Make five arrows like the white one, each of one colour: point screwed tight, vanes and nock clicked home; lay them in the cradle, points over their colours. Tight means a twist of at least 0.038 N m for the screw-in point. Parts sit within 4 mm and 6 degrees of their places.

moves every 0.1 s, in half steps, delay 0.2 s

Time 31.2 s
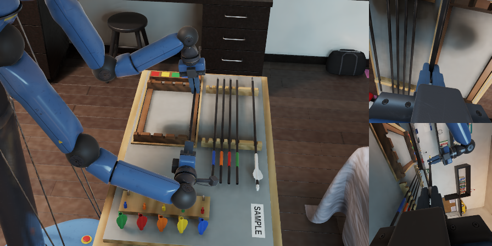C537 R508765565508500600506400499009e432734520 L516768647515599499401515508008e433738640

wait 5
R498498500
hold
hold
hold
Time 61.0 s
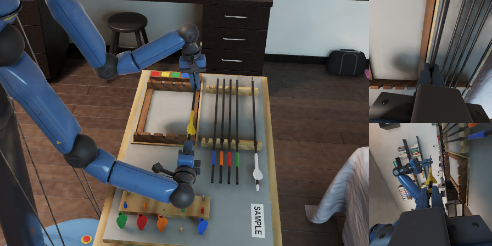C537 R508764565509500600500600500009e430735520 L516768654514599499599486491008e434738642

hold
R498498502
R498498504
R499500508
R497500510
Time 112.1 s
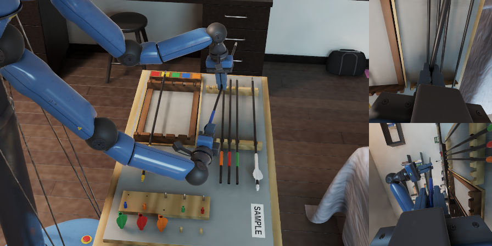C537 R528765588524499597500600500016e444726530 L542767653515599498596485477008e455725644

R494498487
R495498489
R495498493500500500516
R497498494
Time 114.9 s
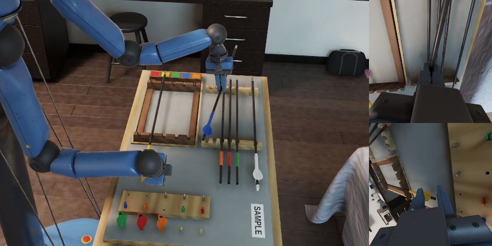C537 R485781546512578561490562422028e401744526 L541768650515599496596485476008e455725643

R446520466462496506500
R446518466462496506500
R446518466462496506500
R447518464462498506500
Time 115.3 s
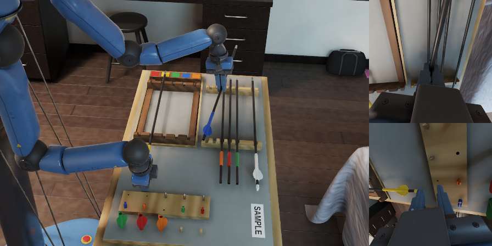C537 R473786539507593537490537408028e392745528 L541768650515599496596485476008e455725643

R448518466464498506500
R452514469468496506500
R467510478476498503500
R480506486484498502500
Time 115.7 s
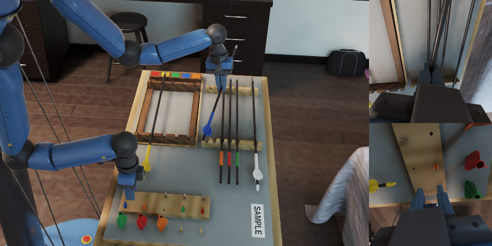C537 R461790531502599510491510401028e383745529 L541768650515599496596485476008e455725643

R489502493
hold
hold
hold
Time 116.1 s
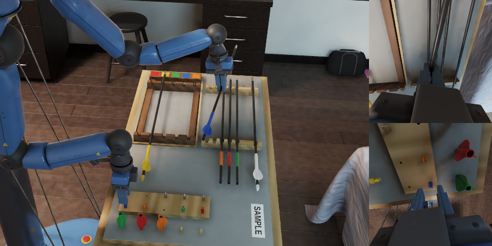C537 R457791528500600500492500400028e378745529 L541768650515599496596485476008e455725643

hold
R500506500
R502516500
R502524500
R502530500
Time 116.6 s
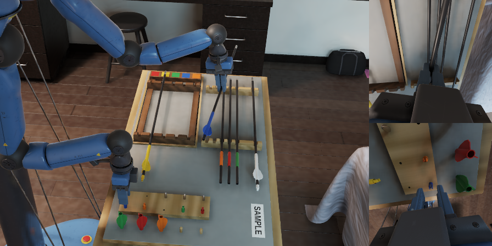C537 R458792528500600500492500400028e378745529 L541768650515599496596485476008e455725643

R500530500
R498526500
R498516500
hold
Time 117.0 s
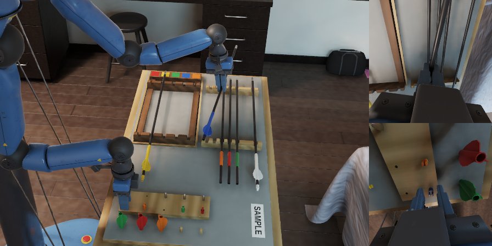C537 R458798528500600500492500400028e378745529 L541768650515599496596485476008e455725643

R500500500
R500500500500500500472
hold
hold
hold
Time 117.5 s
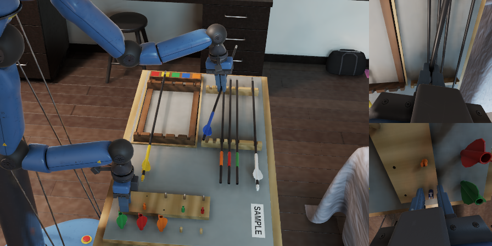C537 R458800528500600500492500400028e378745529 L541768650515599496596485476008e455725643

hold
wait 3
R500494500
R500486500
R504476502502502500500
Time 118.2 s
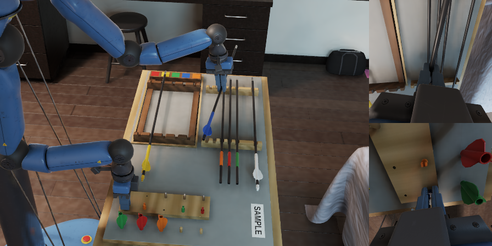C537 R458800528500600500492500400009e378745529 L541768650515599496596485476008e455725643

R509468505506502499500
R524470515516502498500
R537474524528502497500
R543478527534502496500
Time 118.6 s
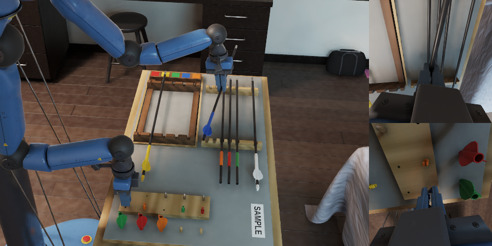C537 R459795529501600502491503400009e379745529 L541768650515599496596485476008e455725643

R548478529536502494500
R550478530538504494500
R550478530538504494500
R550476530538502494500
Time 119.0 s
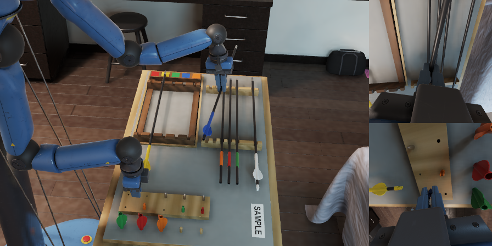C537 R468790535504597526490526404009e387745529 L541768650515599496596485476008e455725643

R550476532538502494500
R550476530538504494500
R550474528538504494500
R550474528538504494500
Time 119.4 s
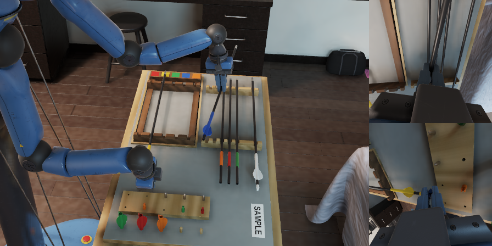C537 R480785542509585552490553416009e396745527 L541768650515599496596485476008e455725643

R550474528538504494500
R550474528538504494500
R548474529538504494500
R547472527536502494500
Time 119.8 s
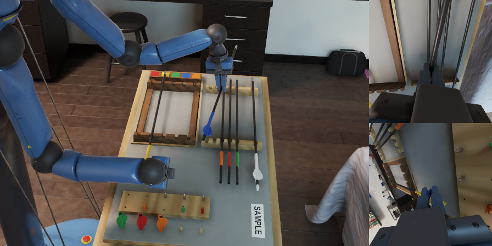C537 R491779548515566574491575435009e405744524 L541768650515599496596485476008e455725643

R549472526536502494500
R549472526538504494500
R549472524538504494500
R549472524538504494500
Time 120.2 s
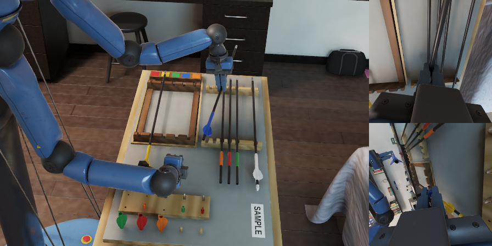C537 R502773554519542589494591458009e414741522 L541768650515599496596485476008e455725643

R547472525536504494500
R543474523532504496500
R537478522526502497500
R523488522516502496500
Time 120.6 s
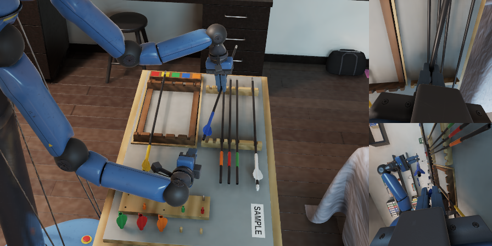C537 R513767560523514596498599486009e425737520 L541768650515599496596485476008e455725643

R510494517508502499500
R503498512502500500500
hold
hold
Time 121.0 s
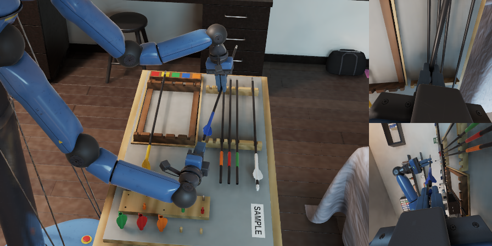C537 R519764564525500597500600500009e432734520 L541768650514599496596485476008e455725643

hold
R500498502
R501498506
R499498508
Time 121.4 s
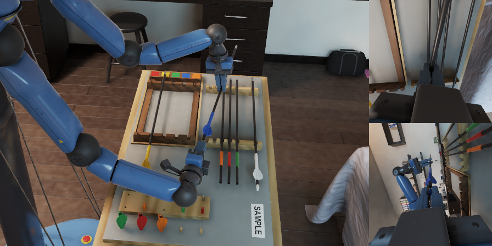C537 R519764565524500597500600500009e432734521 L541768650515599496596485476008e455725643

R499498508498500500500
R501498510
R501500510
R503500512
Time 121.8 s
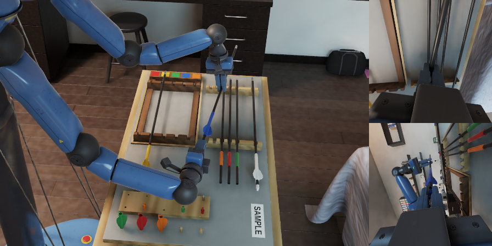C537 R519764566524501597500600499009e432734521 L541768650515599496596485476008e455725643

R504500516
R505500522
R505500524
R505498524
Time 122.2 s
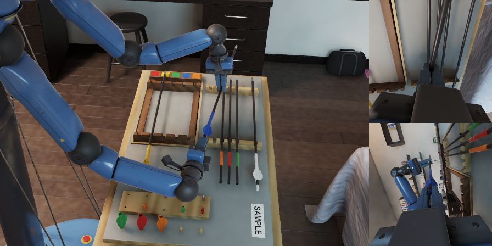C537 R520764570524501597500600499009e432734522 L541768650515599496596485476008e455725643

R503498522500500500500
R502498516
R499498508
R498496498
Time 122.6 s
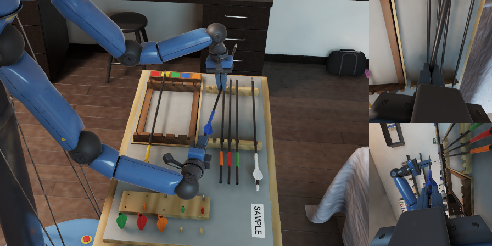C537 R521764571525501597500600499009e433733523 L541768652515599497596485476008e455725643

R495498491
R495498489
R497498490
R499500492
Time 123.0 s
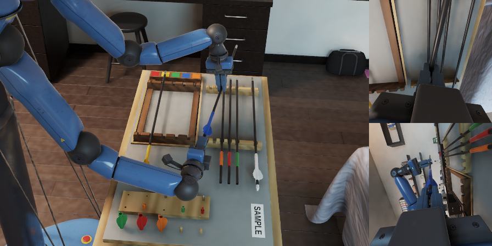C537 R520764570524501597500600499009e432734523 L541768650515599496596485476008e455725643

R499500494
hold
hold
R497500494500500500517
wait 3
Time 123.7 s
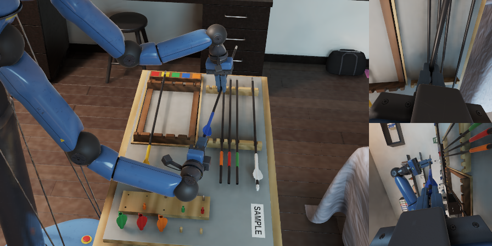C537 R520764569524501597500600499009e432734522 L541768650514599496596485476008e454725643

hold
hold
hold
R497498490
R493500479
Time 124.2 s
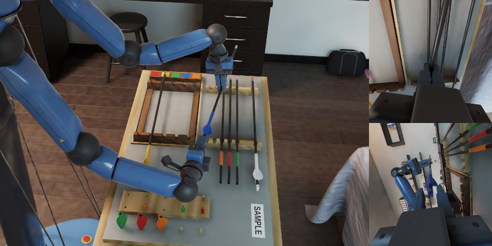C537 R520764569524501597500600499026e432734522 L541768650515599496596485476008e455725643

R490504467494500501500 L496500498
R486508463488500501500 L487504495500498500500
R480514470478498503500 L465516490500496500500
R475520479468496506500 L438530485502494500500
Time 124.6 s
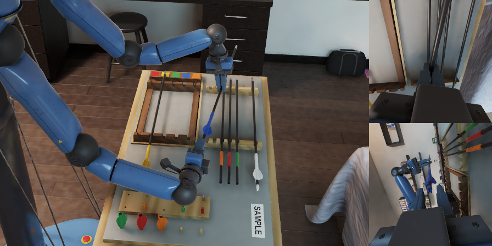C537 R519764564524503597499600497026e430734521 L541768650515599496596485476008e454725643

R474522485464496506500 L419538479502492500500
R474524487462498506500 L409542476500490500500
R476524485462498504500 L404546475500488500500
R476524485462496504500 L404548475500488500500
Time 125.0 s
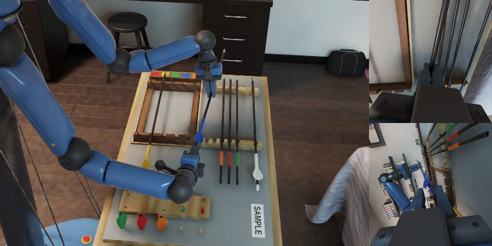C537 R514769559522525594496597476026e424737520 L529774647515599498597485480008e442733640

R478524484462496506500 L413548476500490500500
R478526482464496506500 L423550479500492502500
R476524483464496506500 L448552486
R476524483462498506500 L473550493500498500500
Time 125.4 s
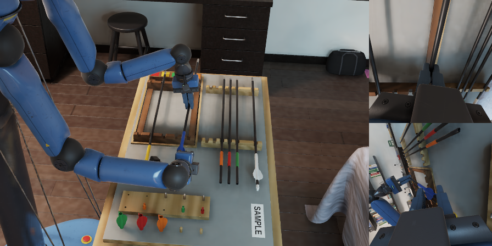C537 R508774555518552584493585449026e419740522 L508784642516599499598484489008e421742637

R478524482462498506500 L490542497
R478522482462496506500 L498532500
R476522481462496506500 L500520500
R475522479462496506500 L500510500
